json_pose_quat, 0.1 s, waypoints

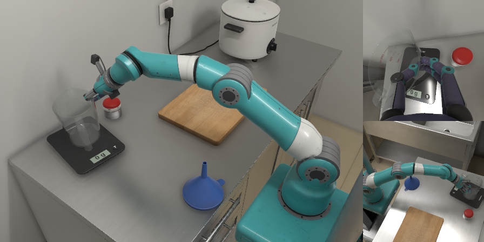R 697 187 1070, 70 15 -70, 1 -98 -19, 0, tips 0 -7 121, 10 3 121, -10 6 123. Camera -21 695 1694, 45 -61 -65, -80 -60 0
{"arm": {"position": [0.697, 0.187, 1.070], "rotation": [0.091, -0.921, 0.031, -0.378], "gripper": 0.000, "thumb": [0.000, -0.007, 0.121], "index": [0.010, 0.003, 0.121], "middle": [-0.010, 0.006, 0.123]}}

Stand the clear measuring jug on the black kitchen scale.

{"arm": {"position": [0.706, 0.186, 1.058], "rotation": [0.092, -0.920, 0.035, -0.380], "gripper": 0.001, "thumb": [0.000, 0.016, 0.107], "index": [0.010, -0.011, 0.114], "middle": [-0.010, -0.013, 0.112]}}
